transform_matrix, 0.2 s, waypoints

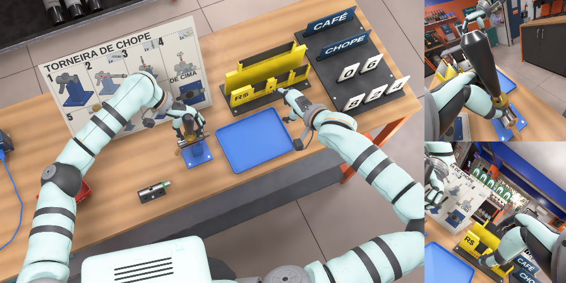R 527 -289 1079, 26 32 -91, 88 32 36, 40, tips 13 3 104, 13 76 105, 6 36 63. L 491 -53 998, -46 -11 -88, -22 98 0, 31, tips 12 -17 105, 17 -60 106, 3 -60 105. Base. Camera 18 -85 2197, 35 -2 -94, -5 -100 0
right matrix: -0.402 0.879 0.256 0.527 0.893 0.315 0.320 -0.289 0.201 0.357 -0.912 1.079; gripper: 0.040; thumb: 0.013 0.003 0.104; index: 0.013 0.076 0.105; middle: 0.006 0.036 0.063
left matrix: -0.861 -0.222 -0.458 0.491 -0.194 0.975 -0.107 -0.053 0.470 -0.004 -0.882 0.998; gripper: 0.031; thumb: 0.012 -0.017 0.105; index: 0.017 -0.060 0.106; middle: 0.003 -0.060 0.105
base: 0.000 0.000 0.000

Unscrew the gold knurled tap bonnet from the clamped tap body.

right matrix: -0.402 0.879 0.256 0.527 0.893 0.316 0.320 -0.289 0.200 0.357 -0.912 1.079
left matrix: -0.813 -0.388 -0.434 0.491 -0.342 0.922 -0.183 -0.051 0.471 -0.001 -0.882 0.998; gripper: 0.015; thumb: 0.014 -0.029 0.102; index: 0.017 -0.054 0.104; middle: 0.004 -0.059 0.104
